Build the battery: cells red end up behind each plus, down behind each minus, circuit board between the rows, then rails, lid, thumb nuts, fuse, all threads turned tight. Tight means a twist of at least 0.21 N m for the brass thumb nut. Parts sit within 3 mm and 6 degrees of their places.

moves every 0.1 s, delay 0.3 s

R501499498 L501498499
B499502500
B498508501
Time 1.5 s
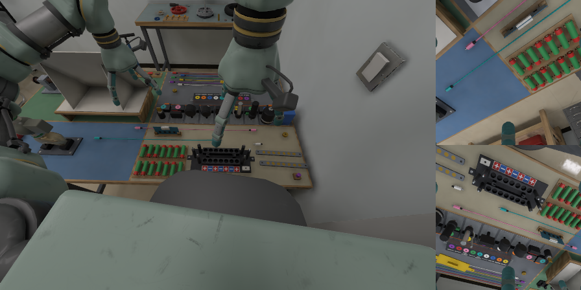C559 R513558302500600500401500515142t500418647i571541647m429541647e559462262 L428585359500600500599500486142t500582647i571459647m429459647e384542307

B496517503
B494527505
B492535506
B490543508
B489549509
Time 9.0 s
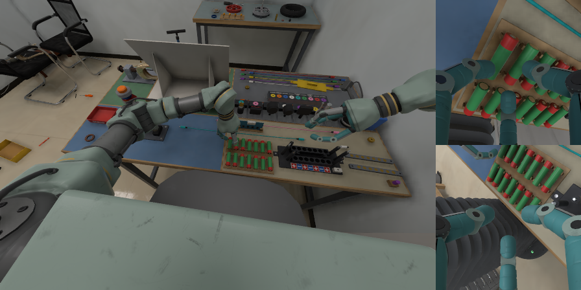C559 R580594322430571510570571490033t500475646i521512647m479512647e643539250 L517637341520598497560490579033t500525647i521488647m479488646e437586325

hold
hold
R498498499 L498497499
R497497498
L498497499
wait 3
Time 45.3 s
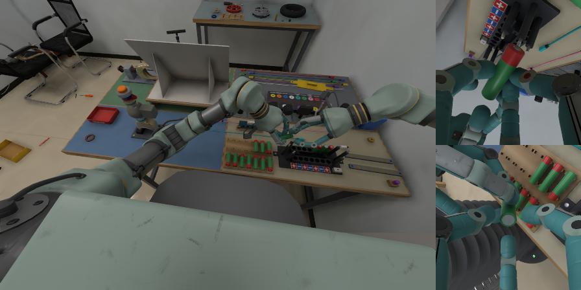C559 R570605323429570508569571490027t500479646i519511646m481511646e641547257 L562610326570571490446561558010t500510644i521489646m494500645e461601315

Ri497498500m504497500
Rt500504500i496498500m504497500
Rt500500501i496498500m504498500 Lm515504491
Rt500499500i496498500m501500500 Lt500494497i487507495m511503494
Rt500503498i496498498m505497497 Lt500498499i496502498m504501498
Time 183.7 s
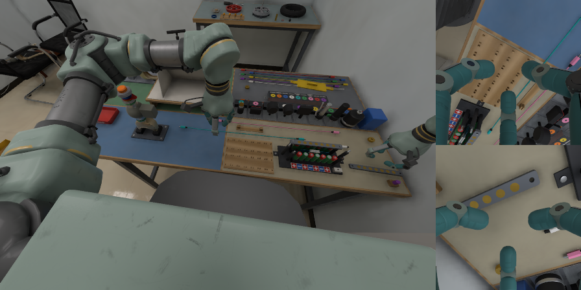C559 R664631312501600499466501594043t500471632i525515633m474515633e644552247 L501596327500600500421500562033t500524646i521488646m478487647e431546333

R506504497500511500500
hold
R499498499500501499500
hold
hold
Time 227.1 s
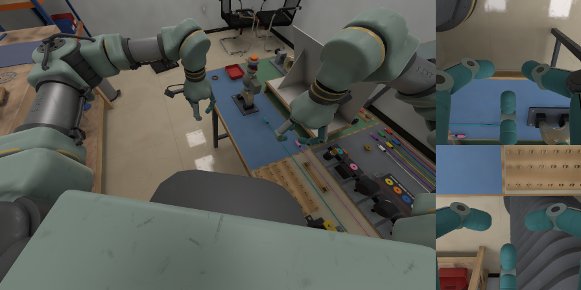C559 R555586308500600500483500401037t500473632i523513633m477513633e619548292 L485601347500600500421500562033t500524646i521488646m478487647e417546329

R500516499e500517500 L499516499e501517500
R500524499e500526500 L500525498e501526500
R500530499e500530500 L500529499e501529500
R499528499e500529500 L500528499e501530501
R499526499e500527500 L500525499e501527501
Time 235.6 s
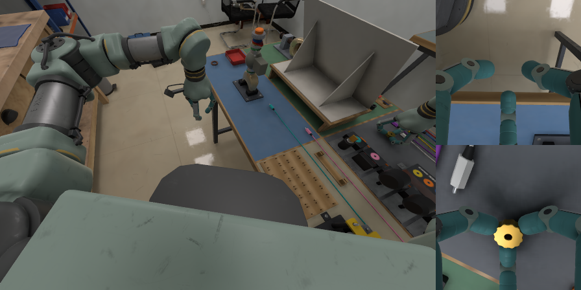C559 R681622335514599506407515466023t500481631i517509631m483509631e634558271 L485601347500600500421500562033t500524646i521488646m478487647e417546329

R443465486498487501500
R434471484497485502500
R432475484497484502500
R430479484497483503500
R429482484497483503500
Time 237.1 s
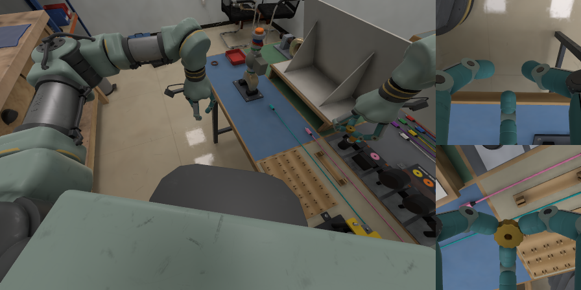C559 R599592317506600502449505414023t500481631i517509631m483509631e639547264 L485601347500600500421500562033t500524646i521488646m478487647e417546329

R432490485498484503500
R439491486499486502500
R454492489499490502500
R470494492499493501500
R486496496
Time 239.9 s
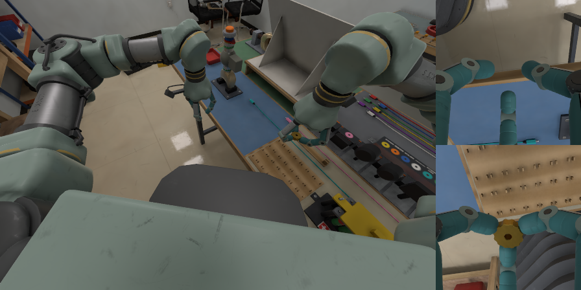C559 R558587308500600500481500402023t500481631i517509631m483509631e622549290 L485602347500600500421500562033t500524646i521488646m478487647e417546329

B496513418
B496513416
B496513415
B496513415
B496513416
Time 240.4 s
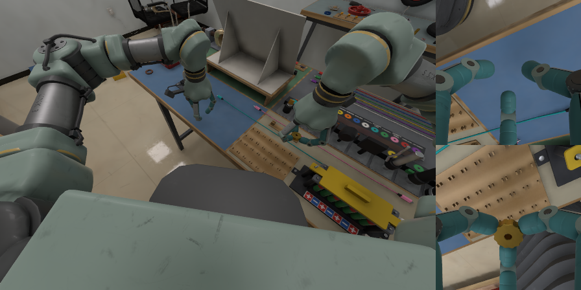C559 R558587308500600500481500402023t500481631i517509631m483509631e620549294 L485602347500600500421500562033t500524646i521488646m478487647e415546326

B497512418
B497512422
B497511427
B497511432
B497509438
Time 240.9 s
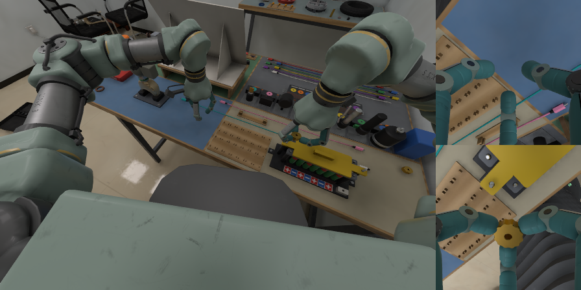C559 R558587308500600500481500402023t500481631i517509631m483509631e622549290 L485602347500600500421500562033t500524646i521488646m478487647e417546329

B497508446
B497507454
B498506462
B499504471
B499503481
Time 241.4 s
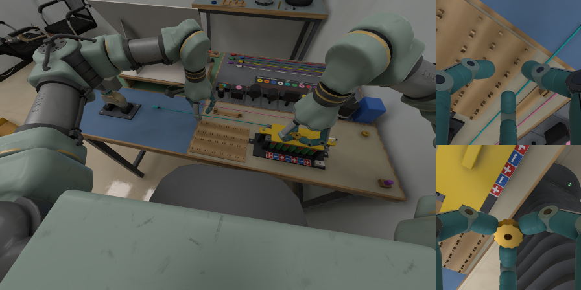C559 R558587308500600500481500402023t500481631i517509631m483509631e622549290 L485602347500600500421500562033t500524646i521488646m478487647e417546329

B499502491
hold
hold
hold
hold
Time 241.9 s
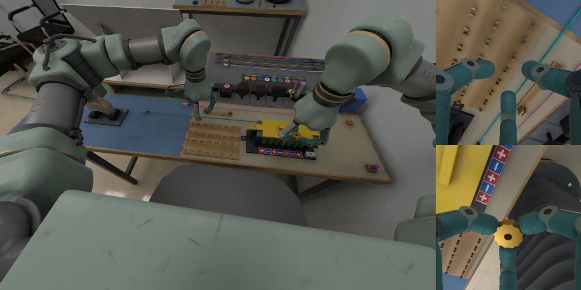C559 R558587308500600500481500402023t500481631i517509631m483509631e622549290 L485602347500600500421500562033t500524646i521488646m478487647e417546329

R497500502500490500500
R494500505499478501500
R490501509498463501500
R488502512498453501500
R486503514498446502500
R486503515498443503500
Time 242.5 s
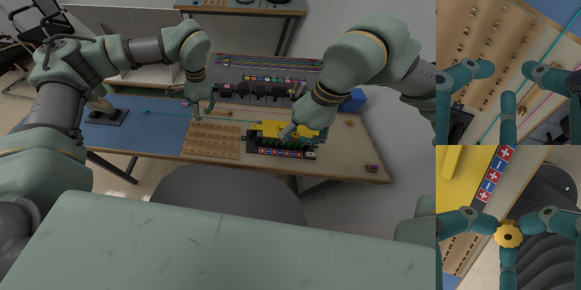C559 R556588309499600499498499400023t500481631i517509631m483509631e621547291 L485602347500600500421500562033t500524646i521488646m478487647e417546329

R486503515498443503500
R486503515499443503500
R486503515499443504500e485493512
R486503515498442505500
R486503514498442505500
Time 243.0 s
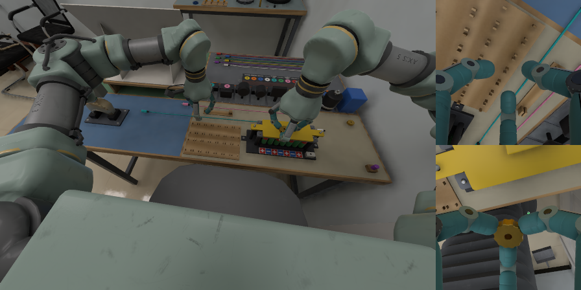C559 R551589315499600495568497427023t500481631i517509631m483509631e616542295 L485602347500600500421500562033t500524646i521488646m478487647e417546329

R486503515499443506500
R486502515499443506500
R486503515499443507500
R486503514499443507500
R486503514499443507500
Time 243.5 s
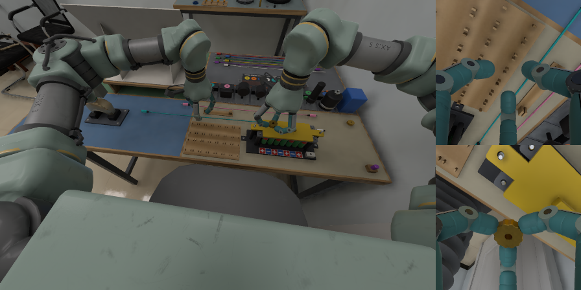C559 R544592323498600490598504518023t500481631i517509631m483509631e608537301 L485602347500600500421500562033t500524646i521488646m478487647e417546329

R487504514499445507500
R487505513499449507500e481500511
R490507510499459506500e485504509
R493508507499471505500e489506507
R497506503500484503500
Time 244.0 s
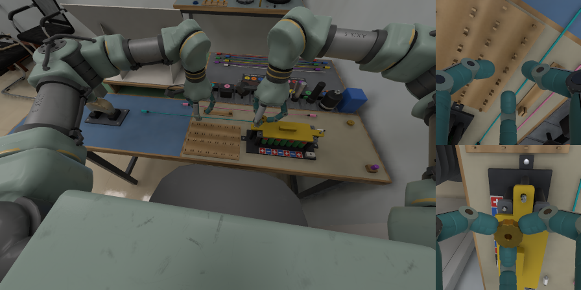C559 R538593330498599487554512583023t500481631i517509631m483509631e602533305 L485602347500600500421500562033t500524646i521488646m478487647e417546329

R499503500
hold
hold
R500499499500500500500
hold
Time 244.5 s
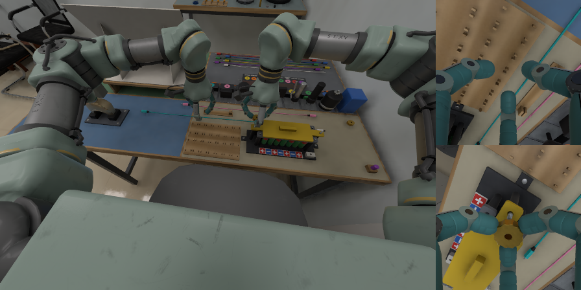C559 R535597333498599484513516598023t500481631i517509631m483509631e598535307 L485602347500600500421500562033t500524646i521488646m478487647e417546329

hold
R501499498503500500500
R502500496505500501500
R503502496506500501500
R502506497505500501500
R501508498
R500510498
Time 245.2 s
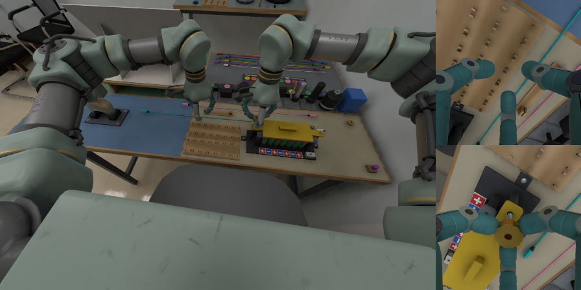C559 R535597333498599487513513598023t500481631i517509631m483509631e599535307 L485602347500600500421500562033t500524646i521488646m478487647e417546329

R500507499
R500504499
R500501500
R500502499
hold
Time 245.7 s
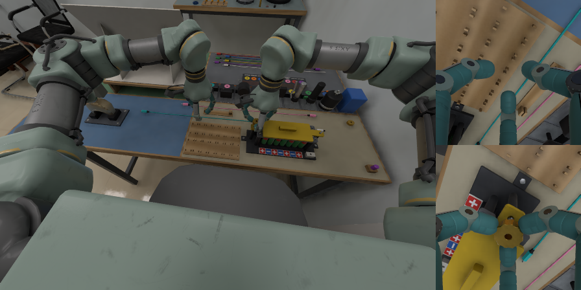C559 R536601332497600491513509599023t500481631i517509631m483509631e601538306 L485602347500600500421500562033t500524646i521488646m478487647e417546329

R500501499
R499500498
R500501498
hold
R501500498
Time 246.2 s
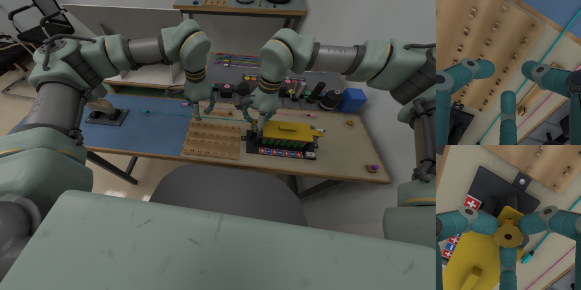C559 R536603332497600491513509599023t500481631i517509631m483509631e600538306 L485602347500600500421500562033t500524646i521488646m478487647e417546329

R501500499
hold
R500502500
R500503499
R500503499
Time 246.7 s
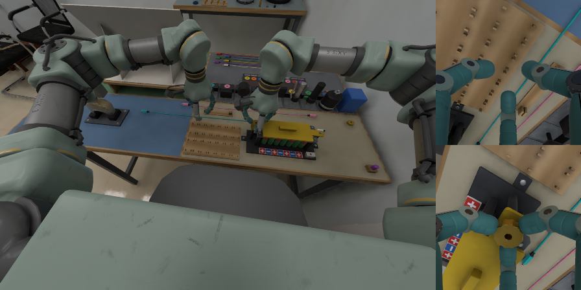C559 R536603332497600492513509599023t500481631i517509631m483509631e601539306 L485602347500600500421500562033t500524646i521488646m478487647e417546329

R500501498
hold
hold
hold
R500499499t500503499i493496496m507497496
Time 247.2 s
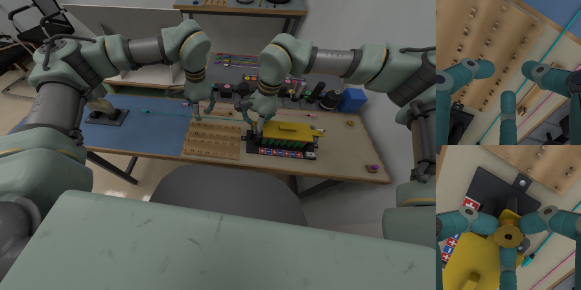C559 R536605332497600491513509599023t500481631i517509631m483509631e601540306 L485602347500600500421500562033t500524646i521488646m478487647e417546329

Rt500501500i498498499m503499499
Rt500499500i501500500m499500500
Rt500498500i502501500m498501500
Rt500497500i502502500m497502500
Rt500496500i503502500m497502500
hold
Rm498501500
Rt500499501m498501501
Rt500499501i501501501
R500499499500498500500t500499501
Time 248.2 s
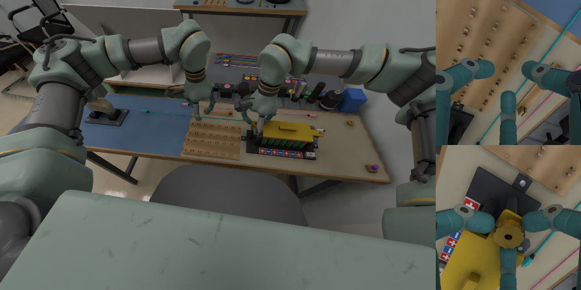C559 R536605332497600491513509599033t500475631i522512632m479512632e601540306 L485602347500600500421500562033t500524646i521488646m478487647e417546329

R500498499502487500500
R500496499504475501500
R500496499505467501500
R500497500505465500500t500505500i496498500m504498500
R500499499505465499500i495498500
R500499499505466499500t500505500i495498500m504498500
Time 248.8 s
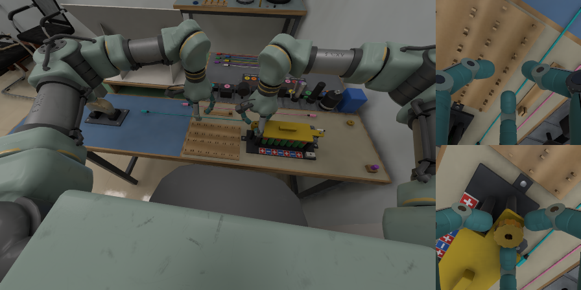C559 R536604332497600494493506600035t500474633i522513633m478512633e601537306 L485602347500600500421500562033t500524646i521488646m478487647e417546329

R500499499503477499500t500504500i495497500m504498500
Rt500498500i500499500m504498500
R500499499500498500500m504498500
Rt500501499i497497498m502499499
Rt500505498i493495496m505497496
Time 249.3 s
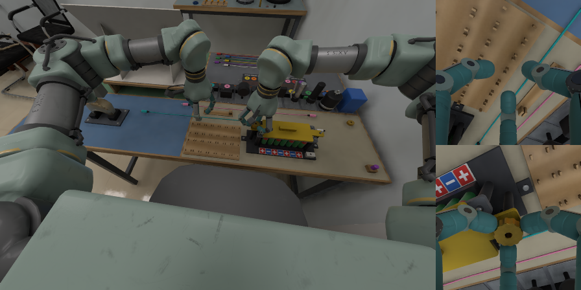C559 R536604333500600500448500585025t500479633i518511633m482510633e600534306 L485602347500600500421500562033t500524646i521488646m478487647e417546329

Rt500505498
Rt500505497i492495495m506497496
hold
hold
R501498498t500504498
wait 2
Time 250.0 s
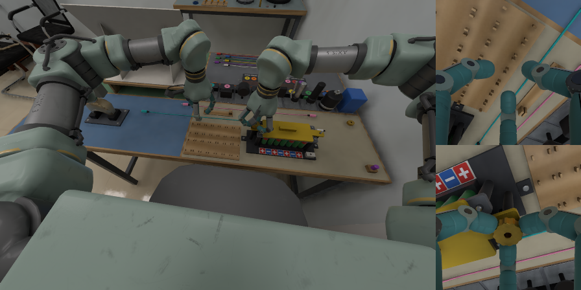C559 R536604333500600500448500585023t500480632i517511633m484509632e600534306 L485602347500600500421500562033t500524646i521488646m478487647e417546329

R501498498500525500500t500505497i491494494m508496495
R501498498500550500500t500506497i490493494m509496495e501513501
R501498498500567500500i490493493m509495494
R500498498500570500500
R500498498500571500500i489494493
R500498498500571500500e501520501
R500498498501571500500
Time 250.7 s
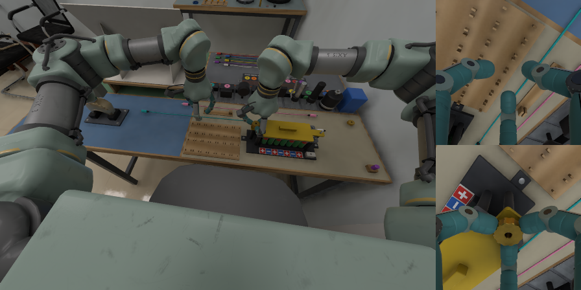C559 R536604333500600499516501599022t500480632i517510633m485510632e601538306 L485601347500600500421500562033t500524646i521488646m478487647e417546328

R500498499501571499500
R500498499500571499500
R499498499500571500500e498520501
R500498499500571500500
R500498499501570500500
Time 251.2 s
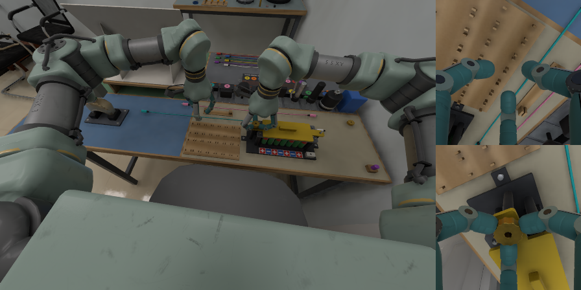C559 R536604332500600500596500528022t500480632i517510633m485509632e601546306 L485602347500600500421500562033t500524646i521488646m478487647e417546329

R500498500500570500500e495520501
R500498500500571500500
R500498500500571500500
R501499500500571499500e494522500
R501498500500570499500
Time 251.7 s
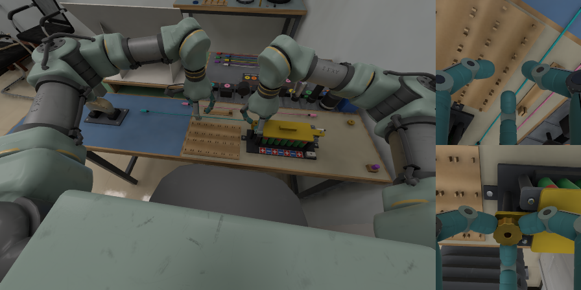C559 R536604332499600500567500426022t500480632i516510632m484509632e600555306 L485601347500600500421500562033t500524646i521488646m478487647e417546329

R501498500500570500500
R501498499500568500500
R501498499500567500500e496511500
R501498499500565500500e496505501
R501498499500564499500e499500501
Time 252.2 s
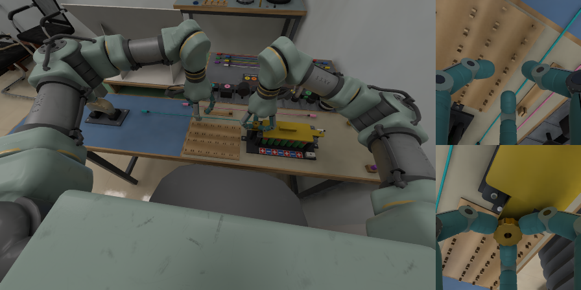C559 R536604333500600500464500407022t500480632i516510632m484509632e598565306 L485602347500600500421500562033t500524646i521488646m478487647e418546329

R501498499500564499500e500501500
R501498499500564500500e500499500
R501498499500564500500e501498500
R501498498500564500500e501499500
R501498498500550500500t500504498i493496496m505496497e501498500
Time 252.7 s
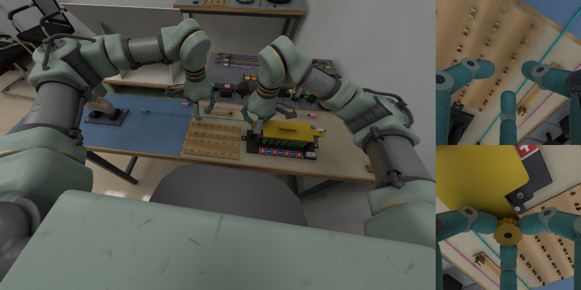C559 R536604333500600500404500473022t500480632i516510632m484509632e597566306 L485601347500600500421500562033t500524646i521488646m478487647e417546329

R501497498500507500500t500501499i498499499m501499499e506480501
R501496498500464500500t500499500i501500500m499501500
R501497498500437500500t500497500i502501500m498501500
R501497498500429500500t500496500i503501500m498502500
R501498499500428500500
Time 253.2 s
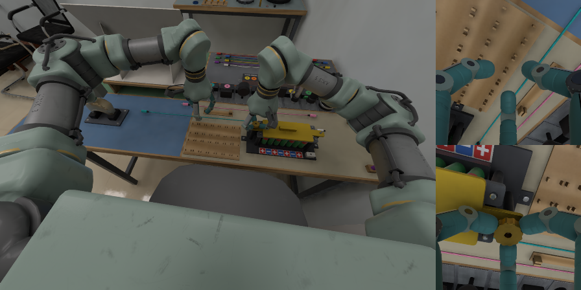C559 R536604333501600500403500525025t500479632i517512633m482510633e599561306 L485602347500600500421500562033t500524646i521488646m478487647e417546329

R500499499500429500500i502501499
R500499499500430500500m499501499
R500499498500430500500
R500498499500430500500i501500500m499501500
R500499499500429500500
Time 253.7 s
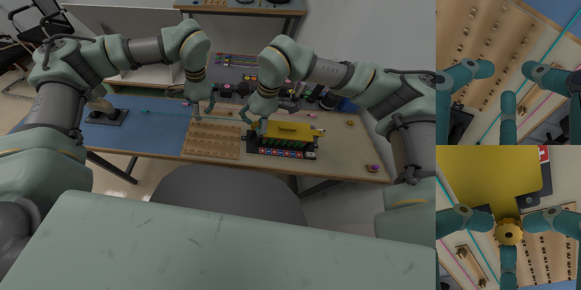C559 R536604333500600500435501424031t500476632i520513632m480511633e601550306 L485602347500600500421500562033t500524646i521488646m478487647e417546329

R500498499500429500500
R500499499500429500500m499500500
R500498499500430500500e498486500
R500499499500430500500
R500498499500430500500
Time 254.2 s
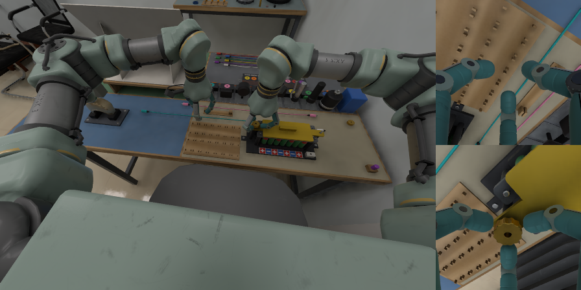C559 R536603333500600500541500409032t500475632i521513632m479512632e601541306 L485602347500600500421500562033t500524646i521488646m478487647e417546329

R501499498500429500500
R500499499499429500500
R500499499500429500500
R500499499500430500500
R500498499500430500500
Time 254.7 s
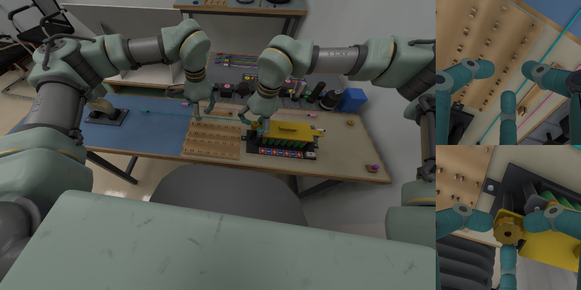C559 R536604333500600500600500497033t500475632i521513632m479512632e600534306 L485602347500600500421500562033t500524646i521488646m478487647e417546329

R500499498500430500500
R500498499500429500500
R500499499500429500500
R500499499500429500500t500505500i496497500m504498500
R500500499500430500500
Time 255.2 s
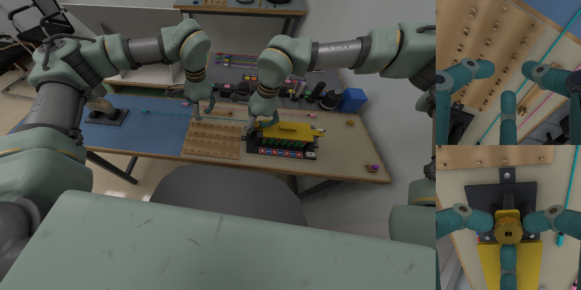C559 R536604332500600500556500583033t500475632i521513632m479512632e599528305 L485602347500600500421500562033t500524646i521488646m478487647e417546329

R500500499500437500500
R501500499500459500500t500503500i500499500m504498500
Rt500499500i500499500m501500500
R501499499500496500500t500501498i496497497m504498497
Rt500503497i492495495m506497495
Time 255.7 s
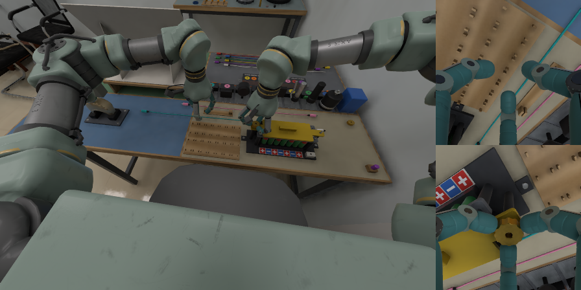C559 R536604333500600500451500587025t500480633i518511633m482510633e597523305 L485602347500600500421500562033t500524646i521488646m478487647e417546329

Rm506497496
R500499498500508500500t500504498i492495496m506497497
R500498498500530500500
R500498498500553500500e503512502
R501498498500566500500i493495496
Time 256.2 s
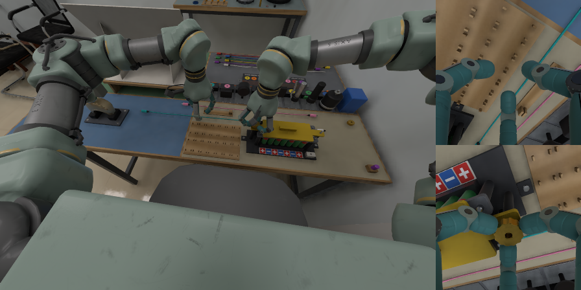C559 R536604333500600500449500586023t500480631i517510632m483509631e597523305 L485602347500600500421500562033t500524646i521488646m478487647e417546329

R501499498500570500500t500505498i492495495m507496496
R500499498500571500500i491494494m508495495
R500499498500571500500t500506497i489494493
R500499499500571500500
R500499499500570500500
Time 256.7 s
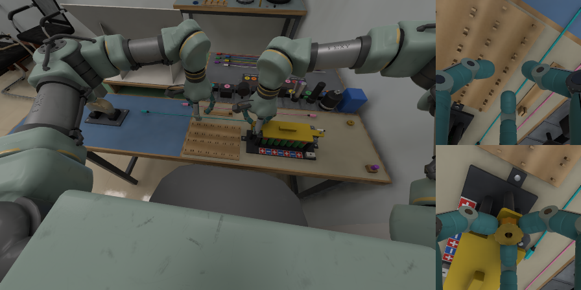C559 R536604332500600500531500595023t500480632i518510632m484510631e598527305 L485602347500600500421500562033t500524646i521488646m478487647e417546329

R500498499500571500500
R500498499501571500500
R500498499501571499500
R500499499500570500500
R500499499500570500500
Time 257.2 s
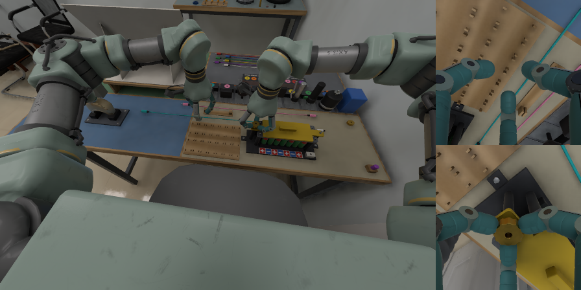C559 R536604332500600499599501513022t500480632i517510632m484509631e600533306 L485602347500600500421500562033t500524646i521488646m478487647e417546329

R501499499500571500500e501519501
R501498499500571499500
R501499499500571500500
R501498499500571500500
R501499499500571500500
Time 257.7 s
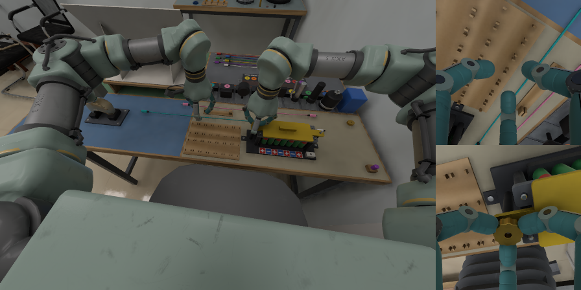C559 R536604333500600500545500411022t500480632i517510632m484509631e601541306 L485601347500600500421500562033t500524646i521488646m478487647e417546329

R501499499500571500500
R501499499500570500500i491494494e497521501
R501498499500570500500
R501498499500571500500
R501499499500571500500
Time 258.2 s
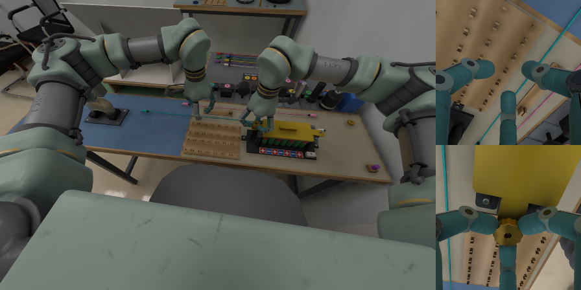C559 R536604333500600500439500421022t500480632i516510632m483509632e601549306 L485601347500600500421500562033t500524646i521488646m478487647e418546329

R501499498500571500500
R501499498500570500500e493524500
R501498498500556500500t500504498i494496496m506497497
R501497498500511500500t500501499i498499499m501499499
R501497498500466500500t500499500i501500500m499500500
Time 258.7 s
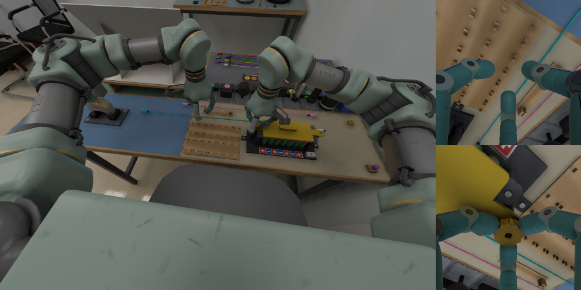C559 R536604333500600500400500509022t500481632i517510632m484509632e600557306 L485602347500600500421500562033t500524646i521488646m478487647e417546329

R500497498500437500500t500497500i502501500m498501500
R500498498500429500500t500496500i503501500m498502500
R500498498500428500500
R500498499500429500500m499501499
R500498499500430500500
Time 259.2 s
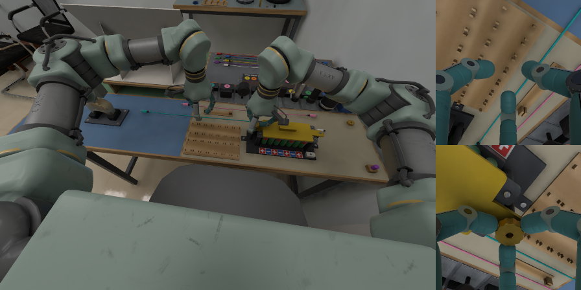C559 R536604332500600500402500481028t500478632i519512632m481510632e600556306 L485602347500600500421500562033t500524646i521488646m478487647e417546329

R500499499500430500500
R500499499500429500500m499500501
R500499499500429500500t500499501m499501501e500487500
R500498499500429500500
R500499499500430500500i501500500
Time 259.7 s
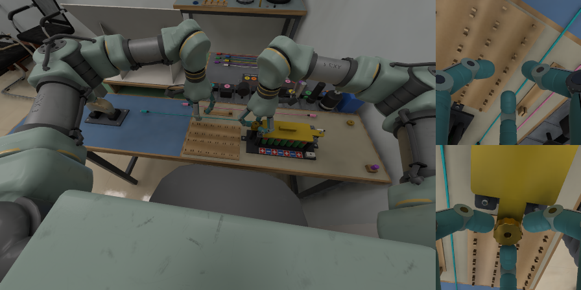C559 R536604332500600500475500403031t500476632i520512633m480511632e601546306 L485602347500600500421500562033t500524646i521488646m478487647e417546329

R500499499500430501500
R500499499500430501500
R501498499500429500500
R501498499500429500500
R500498499500429500500
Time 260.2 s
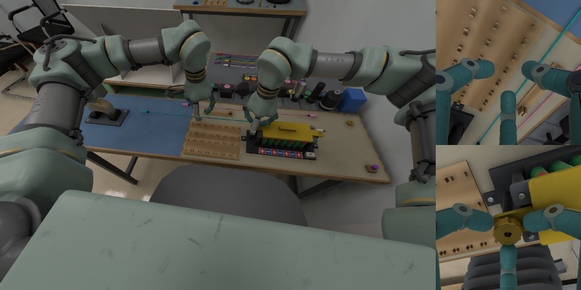C559 R536604333500600500576500435033t500475633i521512633m479512632e601539306 L485602347500600500421500562033t500524646i521488646m478487647e417547329

R500499499500430500500
R500499499500430500500
R500499498500430500500
R500499498500429500500
R500499499500429500500
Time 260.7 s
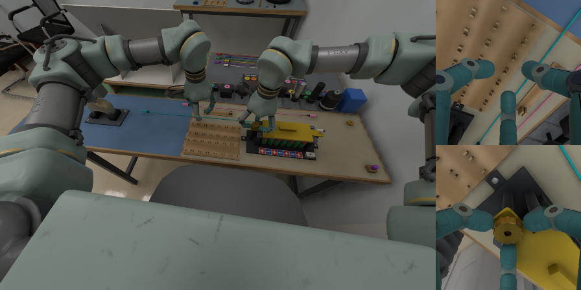C559 R536604333500600500595500530033t500475633i521512633m479512632e600533306 L485602347500600500421500562033t500524646i521488646m478487647e417547329

R500499499500429500500
R500499499500430500500t500505500i496497500m504498500
R500500499500430500500
R500500499500437500500t500505500i495497500m504497500
R500500499500459500500t500504500i499500500m504497500
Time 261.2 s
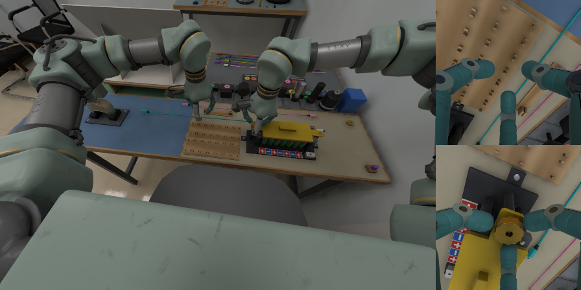C559 R536604333500600500503500600032t500476633i521512633m479512632e598526305 L485602347500600500421500562033t500524646i521488646m478487647e417547329

Rt500499499i498499498m501499499
R500499499500496500500t500502498i495496496m505498497
Rt500503497i493494495m507497495
hold
R501498498500507500500t500504498
